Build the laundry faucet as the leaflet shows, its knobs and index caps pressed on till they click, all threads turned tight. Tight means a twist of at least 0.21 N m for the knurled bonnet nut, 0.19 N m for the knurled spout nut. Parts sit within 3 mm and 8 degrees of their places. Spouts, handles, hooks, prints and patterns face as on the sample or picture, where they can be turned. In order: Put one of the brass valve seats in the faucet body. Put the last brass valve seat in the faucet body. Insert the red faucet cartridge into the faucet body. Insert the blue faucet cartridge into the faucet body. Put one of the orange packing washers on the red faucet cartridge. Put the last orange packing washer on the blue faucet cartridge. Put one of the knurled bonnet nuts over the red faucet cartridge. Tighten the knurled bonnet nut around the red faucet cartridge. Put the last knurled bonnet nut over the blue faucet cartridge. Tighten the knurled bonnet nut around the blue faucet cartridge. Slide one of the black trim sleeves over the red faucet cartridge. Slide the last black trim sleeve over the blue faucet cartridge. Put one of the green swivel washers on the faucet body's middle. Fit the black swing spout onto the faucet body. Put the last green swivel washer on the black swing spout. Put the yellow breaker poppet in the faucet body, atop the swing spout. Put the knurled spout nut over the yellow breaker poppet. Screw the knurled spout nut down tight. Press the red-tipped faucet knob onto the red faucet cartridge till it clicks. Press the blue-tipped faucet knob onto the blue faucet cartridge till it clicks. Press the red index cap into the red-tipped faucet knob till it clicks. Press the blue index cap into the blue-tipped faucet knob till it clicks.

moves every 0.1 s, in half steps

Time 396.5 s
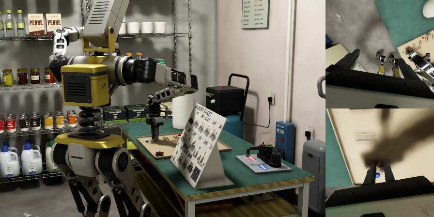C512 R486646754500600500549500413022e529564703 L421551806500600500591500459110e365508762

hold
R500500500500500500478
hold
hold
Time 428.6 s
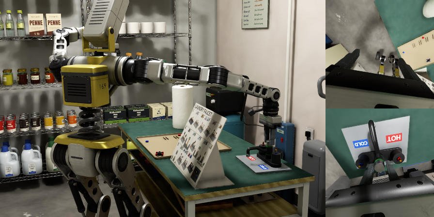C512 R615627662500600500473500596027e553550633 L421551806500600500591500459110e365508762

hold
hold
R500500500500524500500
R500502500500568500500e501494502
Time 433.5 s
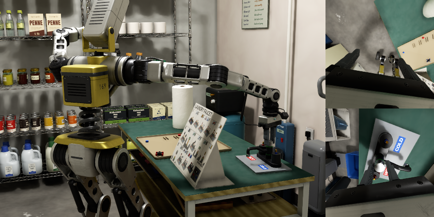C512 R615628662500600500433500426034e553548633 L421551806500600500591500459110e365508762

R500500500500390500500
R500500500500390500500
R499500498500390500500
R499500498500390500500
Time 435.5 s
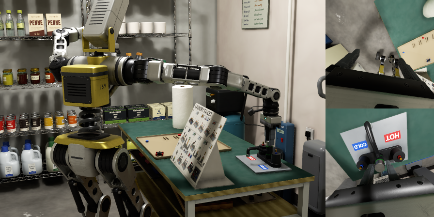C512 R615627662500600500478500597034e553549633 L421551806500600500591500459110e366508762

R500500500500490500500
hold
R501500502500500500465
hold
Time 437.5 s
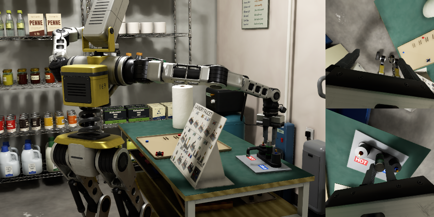C512 R615627662500600500569500428026e553549634 L421551806500600500591500459110e365508762

R498506501500610500500
R498506501500610500500
R498506501500610500500
R498506501500610500500
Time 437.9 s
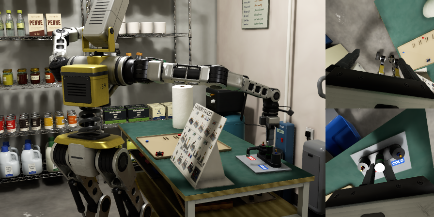C512 R615628662500600500493500400026e553549634 L421551806500600500591500459110e365508762

R498506501500610500500
R498506501500610500500e501494502
R498506501500610500500
R498506501500610500500
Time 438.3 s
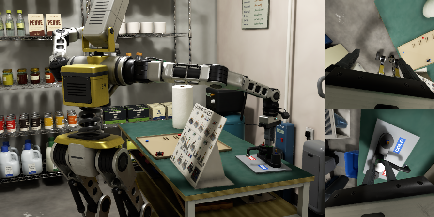C512 R615628661500600500421500438026e553548634 L421551806500600500591500459110e365508762

R498506501502610499500
R498506501502610499500
R498506501502610499500
R498506501502610499500
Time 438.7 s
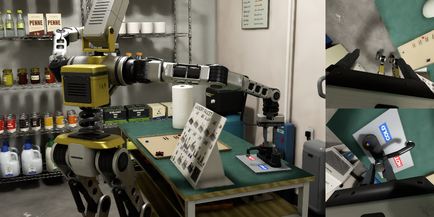C512 R615628661500600500402500517026e553549634 L421551806500600500591500459110e365508762

R498506501502610499500
R498506501502610499500
R498506501500584500500
R500506500500540500500
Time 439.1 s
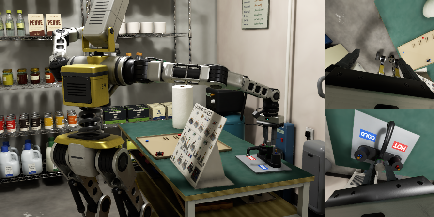C512 R615628662500600500435500576026e553549634 L421551806500600500591500459110e365508762

hold
hold
R498506501500500500510
R498506501500500500508
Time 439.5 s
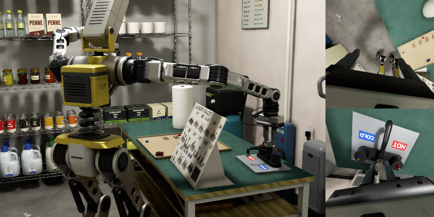C512 R615628662500600500437500577035e553549634 L421551806500600500591500459110e365508762

R498506501500498500500
R502502499
R502500499500492500500
R500500500500458500500
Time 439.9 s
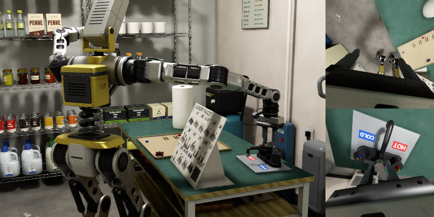C512 R615629662500600500431500573034e553549634 L421551806500600500591500459110e365508762

R500498500500420500500
R500498500500402500500
R502498499500398500500e501494502
R502498499500398500500
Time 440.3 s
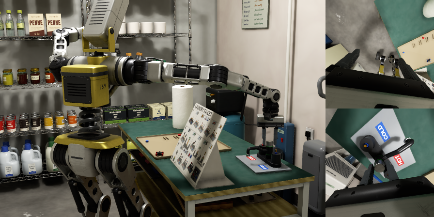C512 R615628662500600500400500508034e553549634 L421551806500600500591500459110e365508762

R500498500500400500500
R499500498499400498500
R500500500500400500500
R500498500500398500500
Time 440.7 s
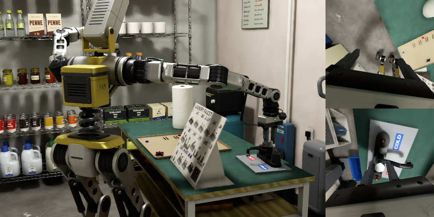C512 R615628662500600500423500437034e553549634 L421551806500600500591500459110e366508762

R500498500500398500500
R500500500500400500500
R500500500500400500500
R500500500500398500500
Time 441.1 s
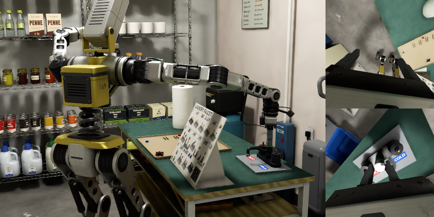C512 R615628662500600500489500401034e553549633 L421551807500600500591500459110e366508762

R500500500500398500500
R500500500500400500500
R500500500500400500500
R500500500500398500500
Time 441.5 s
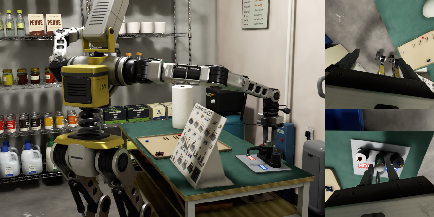C512 R615628662500600500561500421034e553549633 L421551806500600500591500459110e366508762

R500500500500398500500e500494500
R500500500500400500500
R501500502500406500500
R500500500500442500500
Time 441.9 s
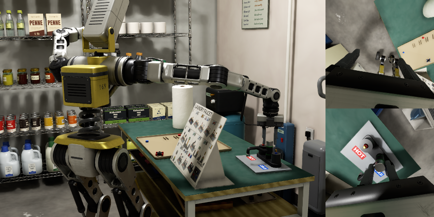C512 R615628662500600500598500479034e553549634 L421551806500600500591500459110e366508762

R500500500500480500500
hold
R500500500500500500465
hold
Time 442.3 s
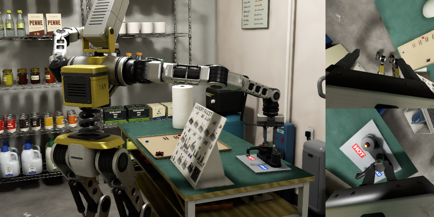C512 R615628662500600500599500483027e553549634 L421551807500600500591500459110e366508762

hold
hold
R500500500500508500500
R500502500500544500500
R500504500500580500500
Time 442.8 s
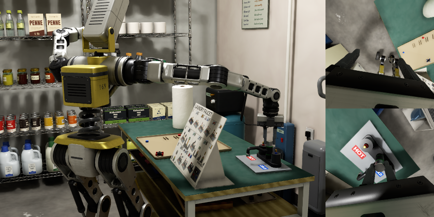C512 R615628662500600500595500469027e553549634 L421551806500600500591500459110e366508762

R500504500500596500500
R497506499500600500500
R497506499502602499500
R498506501500602500500
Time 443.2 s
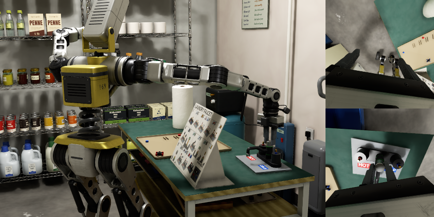C512 R615628662500600500549500413027e553549633 L421551807500600500591500459110e366508762

R498506501500602500500
R498506501500600500500
R498506501501600502500
R498506501501602502500e499496503
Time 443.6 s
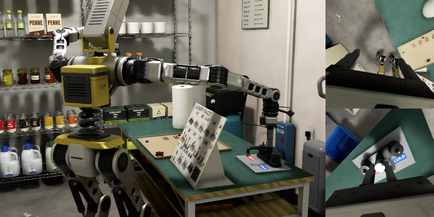C512 R615628662500600500474500403027e553549634 L421551806500600500591500459110e366508762

R498506501500602500500
R498506501502600499500
R498506501502600499500
R498506501502600499500
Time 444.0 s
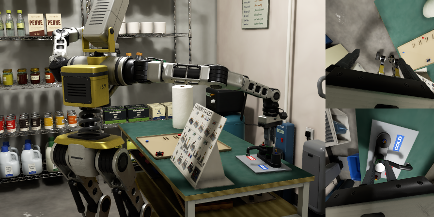C512 R615628661500600499414500448027e553549634 L421551806500600500591500459110e366508762

R498506501502602499500
R499506503502602499500
R499506503502602499500
R500506500502604499500
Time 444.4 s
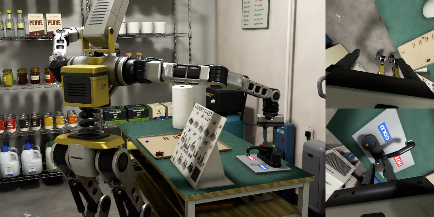C512 R615628662500600500402500520027e553549634 L421551806500600500591500459110e366508762

R499506498501606502500
R497506499501602502500e502494503
R497506499500566500500
hold
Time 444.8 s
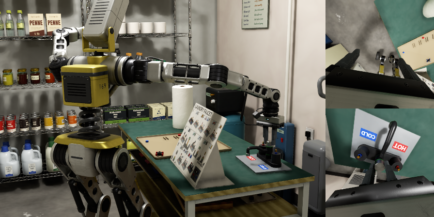C512 R615628662501600500433500574027e553548634 L421551806500600500591500459110e365508762

hold
R497506499498506501500
hold
hold
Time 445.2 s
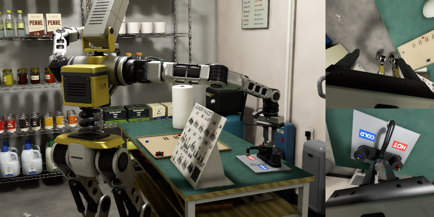C512 R615628662501600500434500575026e553548634 L421551806500600500591500459110e365508762

R497506499498504501510
R497506499498504501508
hold
R500500500500502500500
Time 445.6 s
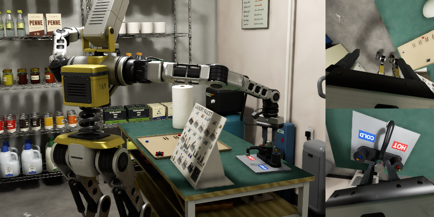C512 R615629662500600500435500576034e553548634 L421551807500600500591500459110e365508762

R500498500500494500500
R502498499500456500500
R500498500500414500500
R500498500500396500500
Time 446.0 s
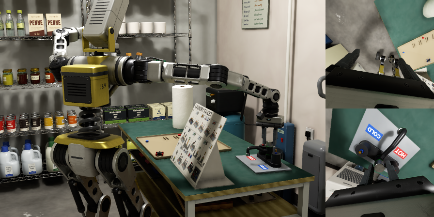C512 R615628662500600500409500542034e553548634 L421551806500600500591500459110e365508762

R500498500500392500500
R500498500500392500500
R500498500500392500500
R500500500500392500500
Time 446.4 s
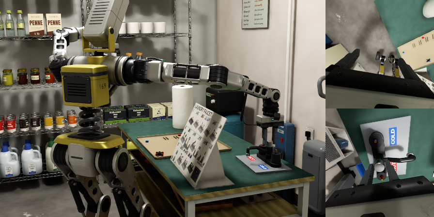C512 R615628662500600500407500462034e553548633 L421551806500600500591500459110e365508762

R501500502500392500500
R500500500499392498500
R500500500499400498500
R502500499500438500500
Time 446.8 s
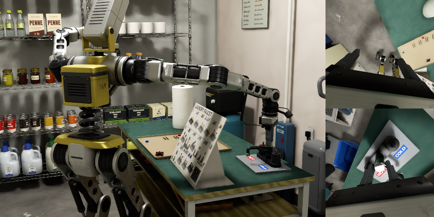C512 R615628662500600500458500409034e553549633 L421551806500600500591500459110e365508762

R501500502500478500500
R500500500500496500500
R500500500500500500465
hold
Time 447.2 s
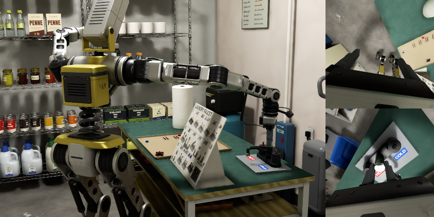C512 R615628662500600500462500407026e553549633 L421551806500600500591500459110e365508762

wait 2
R500502500500508500500
R500502500500546500500
R500504500500592500500
R500506500501612502500
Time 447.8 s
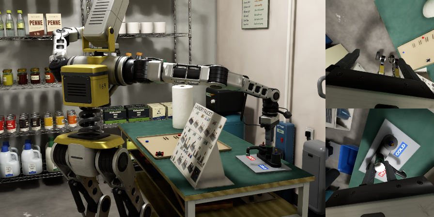C512 R615628662500600499436500424027e553549633 L421551806500600500591500459110e365508762

R500506500503616501500e501496502
R500506500500616500500
R501506497500616500500
R500506496500616500500
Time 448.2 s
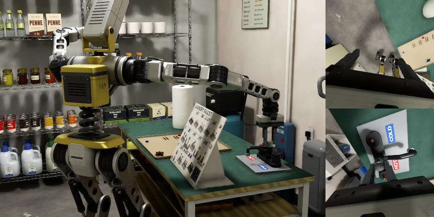C512 R615628662500600500400500495027e553549634 L421551807500600500591500459110e365508762

R500506496500618500500
R499506494500616500500
R497504495501608502500
R495504496498572501500
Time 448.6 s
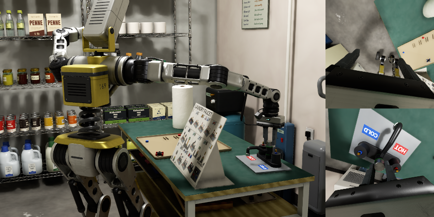C512 R616628662501600501428500569027e553549634 L421551807500600500591500459110e365508762

hold
R496504498
hold
R496504498499506503510
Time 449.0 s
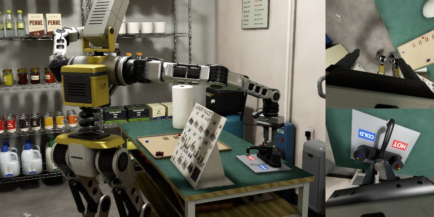C512 R616628662501600500436500577026e553549634 L421551806500600500591500459110e365508762

R496504498499506503508
hold
R500502500500502500500
R500500500500492500500
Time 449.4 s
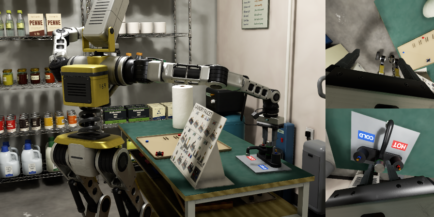C512 R615629662500600500437500577034e553549634 L421551806500600500591500459110e365508762

R500500500500454500500
R500498500500412500500
R500498500500394500500
R500500500500390500500
